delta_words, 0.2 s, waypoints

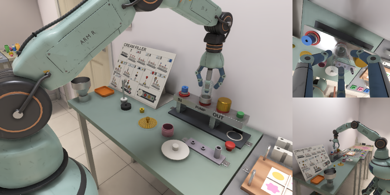R 260 333 713, 1 100 0, 61 -1 -79, 54, tips 0 -35 147, 30 18 147, -30 17 146. Base. Camera 519, 0 48 88, 100 0 0

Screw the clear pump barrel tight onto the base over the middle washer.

R right 0 ccw 28 close 1t500499500i500500500m500500500 B500500500
